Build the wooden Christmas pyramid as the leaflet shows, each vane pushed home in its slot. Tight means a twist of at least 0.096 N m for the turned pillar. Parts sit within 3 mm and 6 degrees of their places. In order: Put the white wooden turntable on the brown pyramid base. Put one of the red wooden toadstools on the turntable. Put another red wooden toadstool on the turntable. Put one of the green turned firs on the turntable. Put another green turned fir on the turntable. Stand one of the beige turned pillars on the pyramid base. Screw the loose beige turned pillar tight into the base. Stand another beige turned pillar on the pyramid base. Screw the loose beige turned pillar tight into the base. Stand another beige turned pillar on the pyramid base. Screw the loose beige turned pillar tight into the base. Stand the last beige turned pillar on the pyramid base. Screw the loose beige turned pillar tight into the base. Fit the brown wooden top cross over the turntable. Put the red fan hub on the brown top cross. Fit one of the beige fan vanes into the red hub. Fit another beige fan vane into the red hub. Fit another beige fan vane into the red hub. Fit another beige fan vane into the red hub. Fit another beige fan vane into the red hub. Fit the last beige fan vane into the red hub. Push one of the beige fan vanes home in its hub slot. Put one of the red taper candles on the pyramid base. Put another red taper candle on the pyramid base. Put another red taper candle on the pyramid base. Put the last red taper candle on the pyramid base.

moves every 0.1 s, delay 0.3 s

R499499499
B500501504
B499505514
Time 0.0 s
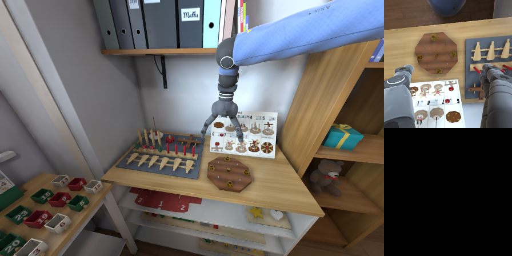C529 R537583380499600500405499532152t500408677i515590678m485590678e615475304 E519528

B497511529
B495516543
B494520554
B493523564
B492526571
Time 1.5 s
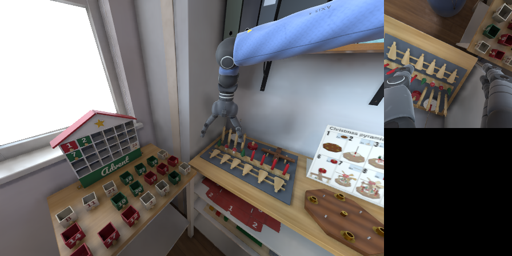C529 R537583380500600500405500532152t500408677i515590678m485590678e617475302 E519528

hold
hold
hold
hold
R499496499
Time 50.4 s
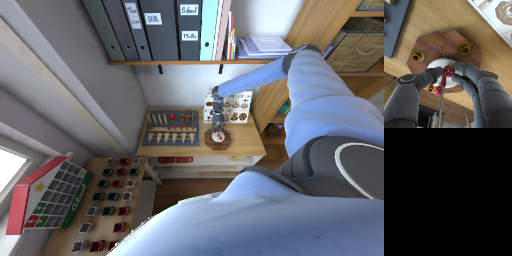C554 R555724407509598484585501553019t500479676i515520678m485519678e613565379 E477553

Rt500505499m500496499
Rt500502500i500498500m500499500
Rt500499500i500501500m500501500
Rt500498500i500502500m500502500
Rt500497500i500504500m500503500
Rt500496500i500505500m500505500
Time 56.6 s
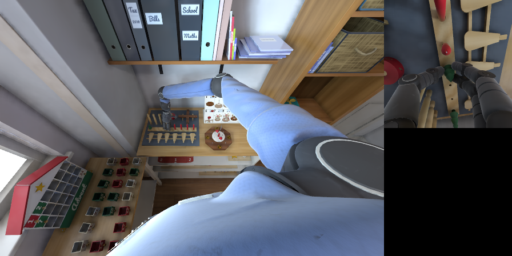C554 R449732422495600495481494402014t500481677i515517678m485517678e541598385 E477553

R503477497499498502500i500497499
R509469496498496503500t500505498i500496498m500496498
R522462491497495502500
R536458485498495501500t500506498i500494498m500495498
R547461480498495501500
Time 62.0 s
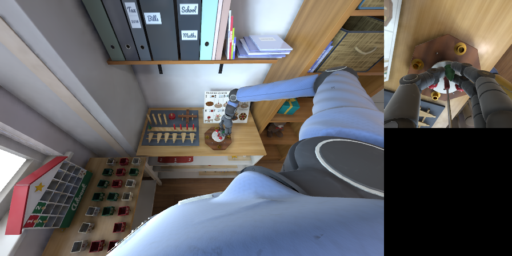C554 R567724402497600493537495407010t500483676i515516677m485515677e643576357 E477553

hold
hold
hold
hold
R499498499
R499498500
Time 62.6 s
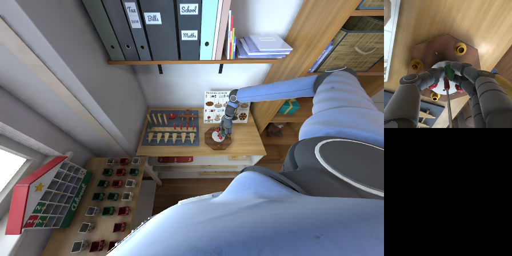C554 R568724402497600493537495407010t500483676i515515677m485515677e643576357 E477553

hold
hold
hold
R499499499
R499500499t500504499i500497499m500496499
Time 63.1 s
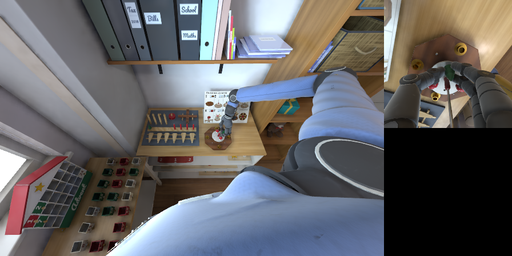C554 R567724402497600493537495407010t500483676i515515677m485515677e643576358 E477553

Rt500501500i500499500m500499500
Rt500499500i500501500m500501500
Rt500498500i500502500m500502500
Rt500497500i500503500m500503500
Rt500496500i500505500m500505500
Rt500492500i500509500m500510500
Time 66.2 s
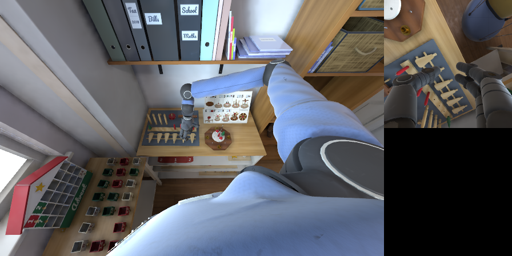C554 R490699379496600492443492418034t500471677i515528678m485527678e597581383 E477553

R442501528502516500500
R444503530503514500500
R443504531503512500500e443504502
R444507531503509501500
R444509532503507501500
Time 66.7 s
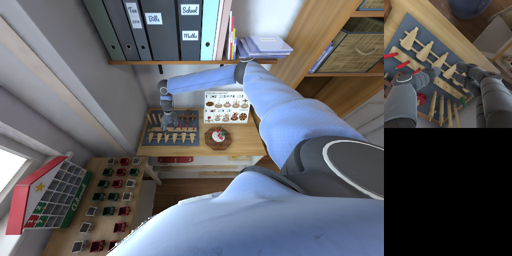C554 R458699392496600496418494443034t500471677i515528678m485527678e567582389 E477553

R445512532503507501500
R446514531503507501500
R450519529503507501500
R454522527503508501500
R463526522503510501500
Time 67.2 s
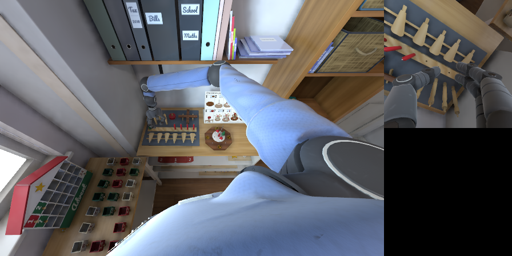C554 R429705409495600499410496457034t500471677i515528678m485527678e536585388 E477553

R472527516503512502500
R483528510502512502500
R492525505502511501500
R498519502501508501500
R500512500
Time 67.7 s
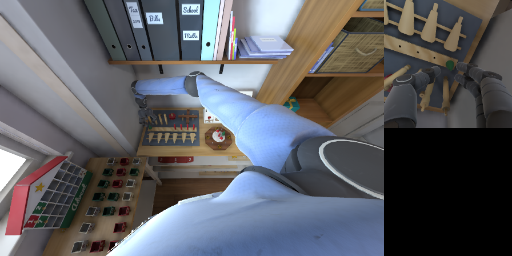C554 R409718421494600502403495475034t500471677i515528678m485527678e508593379 E477553

R501505500
R500502498501500500500
hold
hold
hold
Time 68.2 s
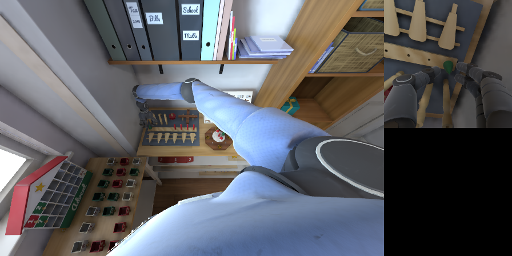C554 R407725423494600503402494483034t500471677i515528678m485527678e503599375 E477553

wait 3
R500498498
hold
hold
R500499498
R500500498
R500506498
R500512497
R500513496
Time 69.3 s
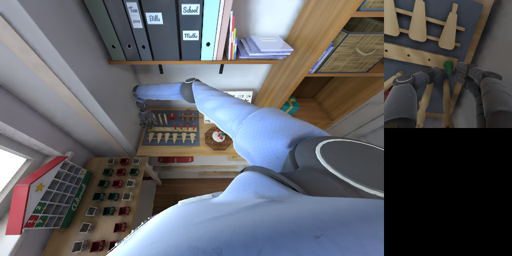C554 R407725422494600504402494484034t500471677i515528678m485527678e503599375 E477553

R500508498
R499503498
Rt500504500i500496500m500496500
Rt500505500m500495500
Rt500505500i500496500
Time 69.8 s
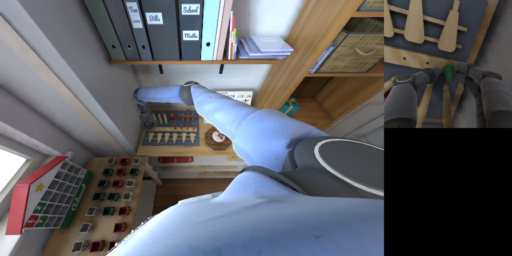C554 R407731422494600503402494484034t500471677i515528678m485527678e502602373 E477553

Rt500505500i500496500m500495500
Rt500505500i500496500m500495500
Rt500505500i500496500m500495500
Rt500505500i500496500m500495500
Rt500505500i500496500m500495500
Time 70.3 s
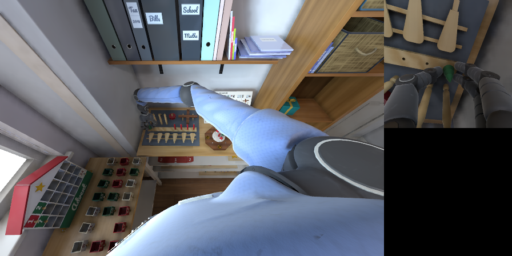C554 R407731422494600504402494484024t500477677i515523678m485522678e502603373 E477553

Rt500499500i500496500m500500499
Rt500499500i500496501m500501500
Ri500496500
Ri500495500
Ri500494500
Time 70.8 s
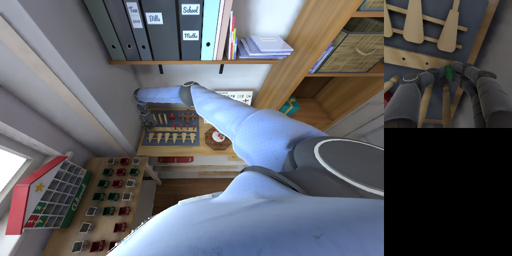C554 R407731422494600504402494484014t500482677i515518678m485518679e502603373 E477553

Rt500502499i500499499m500498499
Rt500506498i500498499m500496499
Rt500505498i500499499
Ri500498499
Rt500505499i500497499m500496499
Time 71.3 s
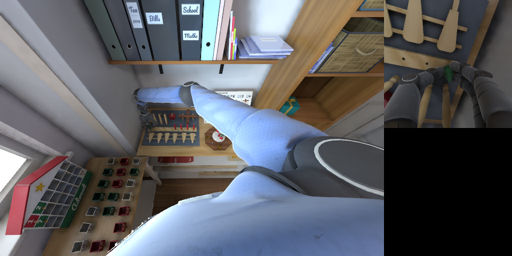C554 R407731422494600504402494484013t500480677i515513679m485519678e502603373 E477553

R500497499t500505498i500496498
R500493499
R501488498500501500500t500505498m500495498
R505484497500505500500
R511483496501509500500
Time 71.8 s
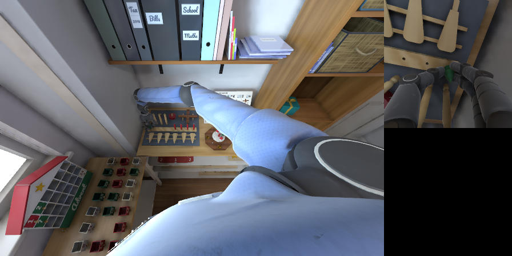C554 R407731422494600504402494484011t500482676i515513678m485518678e502603373 E477553

R526483492501513500500
R540485487500515500500
R553487484500515500500t500506498
R560490482500514500500i500496499m500495498
R564493481500513499500t500507498i500495499m500494498e565503508
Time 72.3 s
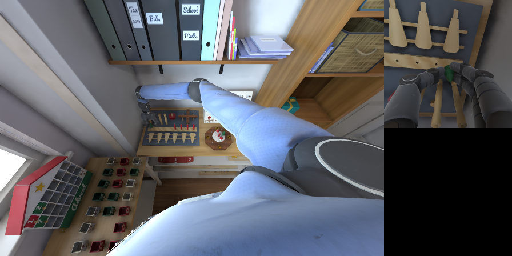C554 R415723420494600506400494498011t500482676i515513678m485518678e513601378 E477553

R563494482499512499500e563503504
R563494483499512500500i500495498e563503501
R564496483499512500500m500493498e563502498
R564496483499512500500e561500496
R564496484499513500500e560499493
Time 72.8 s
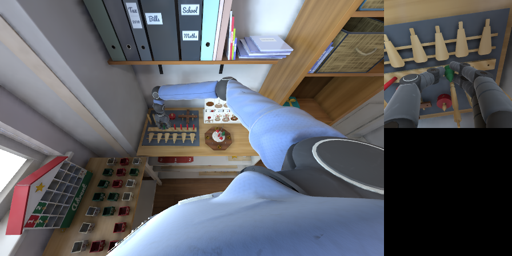C554 R446719411495600508403494522010t500483676i515512678m485518678e547603384 E477553

R564496485499513500500e560498490
R564496486499513500500e560497487
R564495486499512500500e559495485
R564495486499512500500e559492483
R564495485499512500500
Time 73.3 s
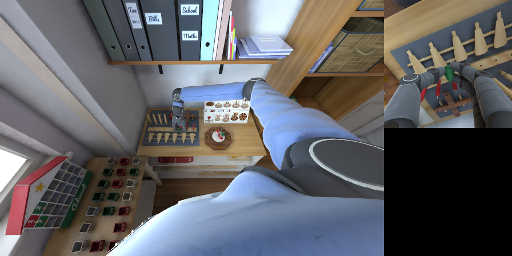C554 R480717403496600508411493544010t500483677i515512678m485517678e581602381 E477553

R564495486499512499500i500497498m500495498
R563495486499511499500t500505498i500497499
R562497487499511500500t500506498
R559498489500512500500t500505498e550484474
R554501492500513500500e542484476
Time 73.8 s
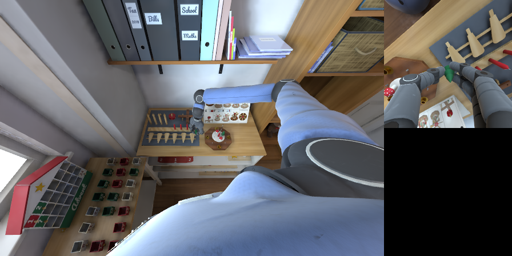C554 R513715397498600508423493563010t500483676i515513678m485517678e613598371 E477553

R545503496500512500500
R537506499500512500500
R527507502500511499500
R519508504500509499500
R512507504
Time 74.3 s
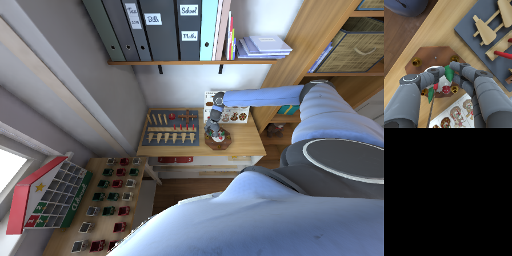C554 R541716393499600509438493578010t500483676i515513678m485518678e636591359 E477553

R508505503
R504501501501500500500
hold
hold
hold
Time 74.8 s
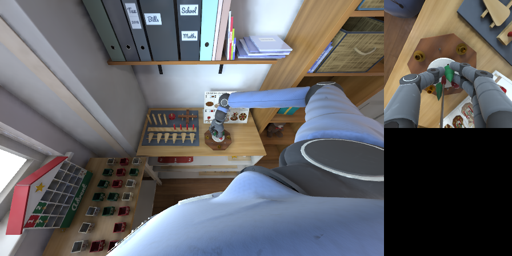C554 R550720395501600508446493584010t500483676i515513678m485518678e641590354 E477553

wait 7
R499499500
hold
R499498499
hold
hold
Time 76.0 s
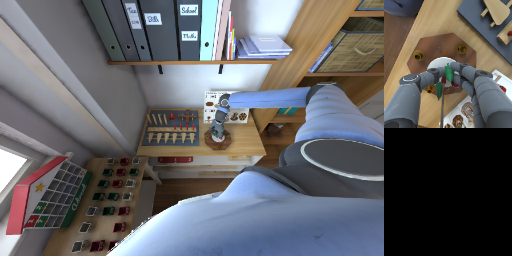C554 R550720395501600509447493584010t500483676i515513678m485518678e642590354 E477553

R496501496499500499500
R494503495498500499500
R495502496
hold
hold
hold
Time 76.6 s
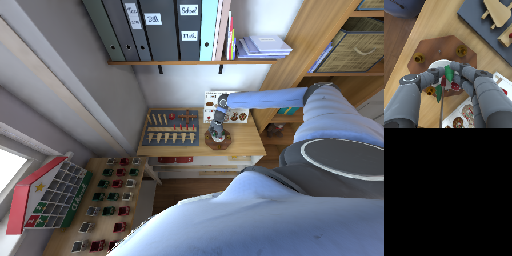C554 R548721395501600507447495584010t500483676i515513678m485518678e640591355 E477553

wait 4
R500499498
R500500498500500499500
hold
R499500499
R499500499
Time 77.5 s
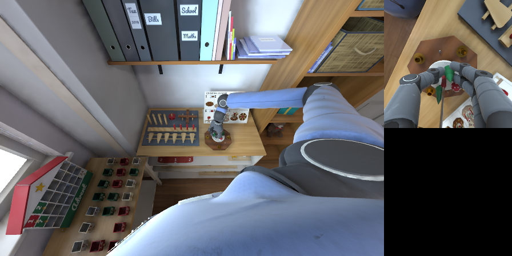C554 R548722394502600507447495584010t500483676i515513678m485518678e640592355 E477553

R499501499
R499501499
R500502499
R500502499
R500502498
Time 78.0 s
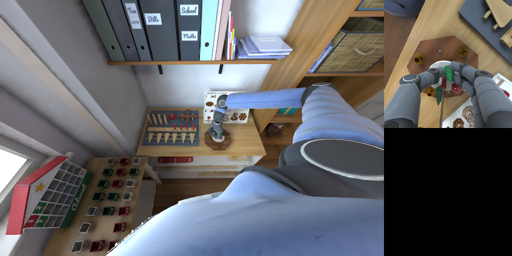C554 R548723394502600507446495584010t500483676i515513678m485518678e639592356 E477553

R499502498
R500501499
R500500499
hold
hold
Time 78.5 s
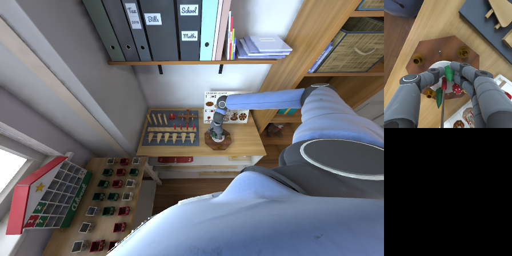C554 R548725394502600507446495584010t500483676i515513678m485518678e638593356 E477553

hold
R499499499
hold
R499499499499501499500
R499499499t500503499i500498499m500496499
Rt500501500i500499500m500499500
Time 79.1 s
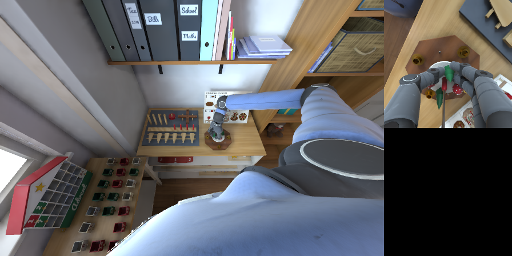C554 R548725394502600507446495584010t500483676i515513678m485518678e638593356 E477553

R499498499t500499500i500501500m500501500
Rt500498500i500502500m500502500
Rt500497500i500504500m500503500
Rt500496500i500505500m500504500
Rt500492500i500512500m500509500
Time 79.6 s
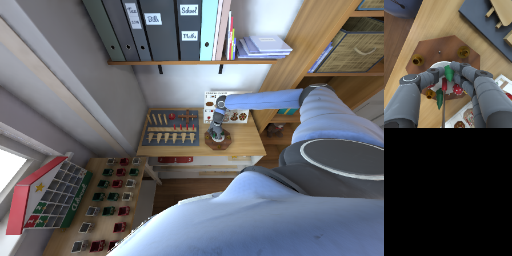C554 R548725394503600506447497585012t500482677i515513678m485518678e637594356 E477553

Rm500506500
hold
hold
R499497499t500501500i500501500m500499500
R498490498t500501500
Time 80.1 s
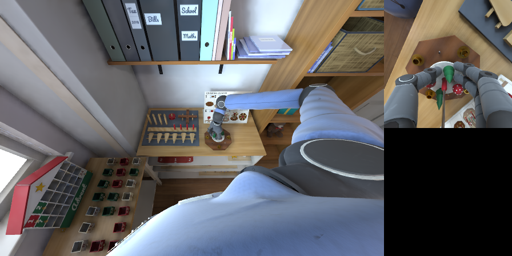C554 R548725394503600506447497585028t500474677i515523678m485526678e637594356 E477553

R497482497500499499500
R496480496500498499500
R496482497500496500500
R493482498500489500500e499491504
R488480501500482499500
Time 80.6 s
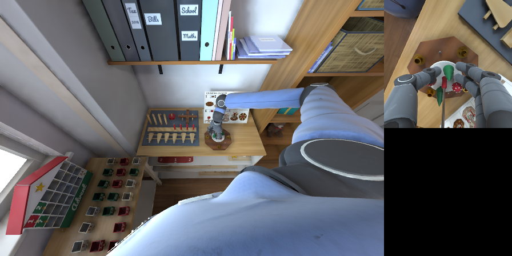C554 R547722394503600506447497585030t500473677i515526678m485526678e638593357 E477553

R477479506500475498500
R467479512500470498500
R457482518499468498500
R451486522500468498500
R447491524500468497500e453501529
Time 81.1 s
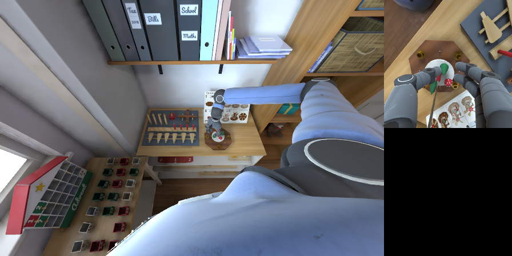C554 R542712395503600507427497568030t500473677i515526678m485526678e635589360 E477553

R445493525501468497500
R445494526501468498500
R447496524501468498500e451499522
R450496522501467497500e449487524
R451497521501467497500e449485522
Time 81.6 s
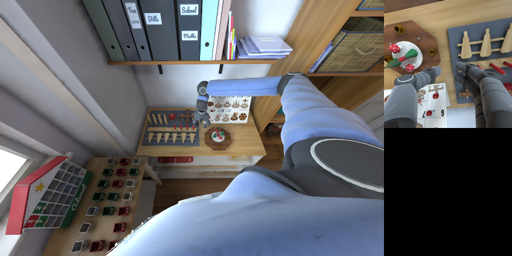C554 R517706407502600508401501516030t500473677i515526678m485526678e613589374 E477553

R453498520501468497500e452491517
R454500519501468497500e454496513
R456501519501468497500e453496511
R456503519501468497500
R455505519502468497500
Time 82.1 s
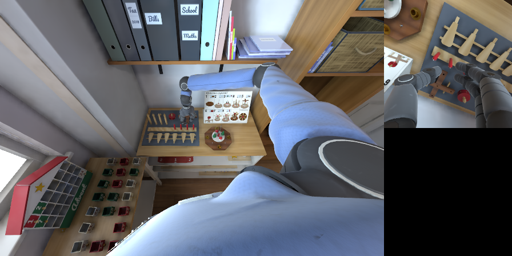C554 R491705419502599510409506458030t500473677i515526678m485526678e587585385 E477553

R455507518502468497500
R458509517502469497500
R461511516501471497500
R466512514502475497500
R471511511502479498500
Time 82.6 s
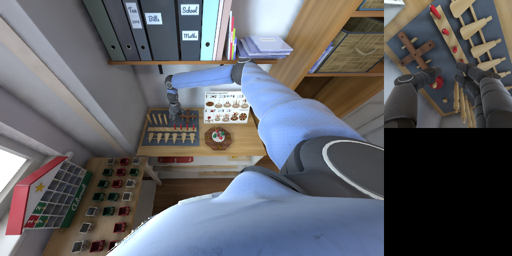C554 R467709430501599512449511415030t500473677i515526678m485526678e561583389 E477553

R478510508502484498500e472509496
R483508506501488499500
R489506503501492499500
R494503502501495500500
hold
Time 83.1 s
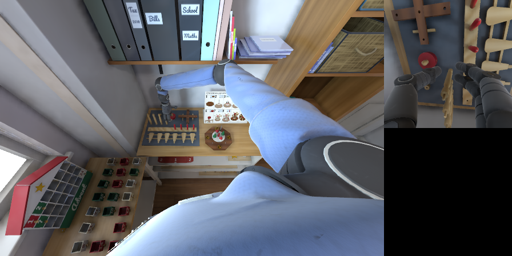C554 R451715438501599514490514402030t500473677i515526678m485526678e542584389 E477553

hold
hold
hold
hold
R491499499
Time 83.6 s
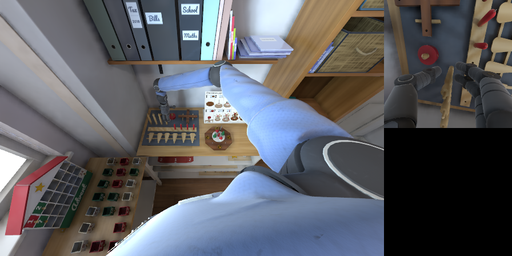C554 R448717439500599515498515401030t500473677i515526678m485526678e538585388 E477553

R484499499
R483499498
R489499499
R494499499
R498499499t500505500i500496500m500496500
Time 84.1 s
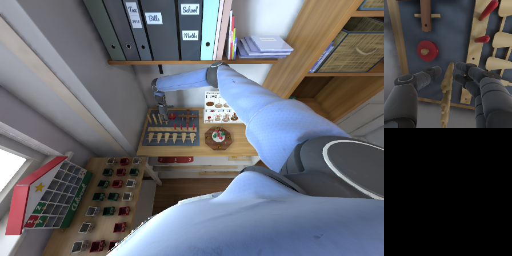C554 R443717439500599515498515401030t500473677i515526678m485526678e534586388 E477553

Ri500495500m500495500
Rt500505500m500495500
Rt500505500i500495500m500495500
Rt500505500i500495500m500495500
Rt500505500i500495500m500495500
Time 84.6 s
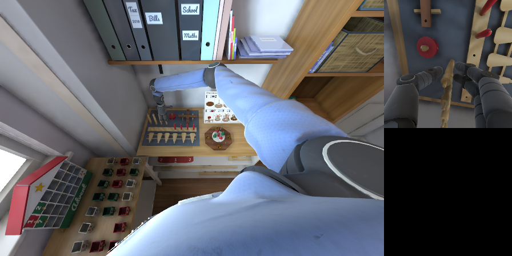C554 R441718439500599515498515401023t500477677i515523678m485522678e531586387 E477553

Rt500505500i500495500m500495500
R500498499t500505500i500495500m500495500
Rt500501500i500495500m500499500
Ri500498500
Rt500505498i500498499m500496498
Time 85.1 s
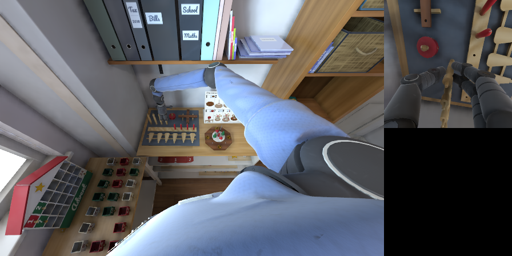C554 R441718439500599515498515401010t500484677i515516678m485516678e531586387 E477553

Rt500509496i500497498m500493497
Ri500496498
Rt500507497
R500497498
R500493499
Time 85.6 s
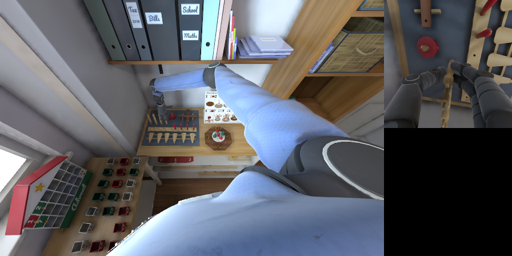C554 R441718439500599515498515401006t500486676i515514678m485515678e531586387 E477553

R500487499
R503480497502498500500
R509476495504495501500
R525475492505488500500
R542479488505481498500t500507498i500495498m500493498
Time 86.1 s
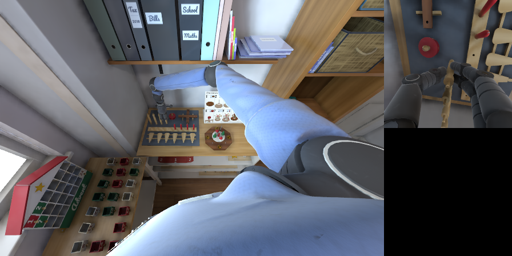C554 R442715439500599515498515401006t500486676i515514678m485515678e532585387 E477553

R555484485504476496500t500508497i500494498m500492498
R561491482503473494500t500509496m500491497e555478503
R563496483502472492500
R563498484501472491500
R564499485499472491500t500508497
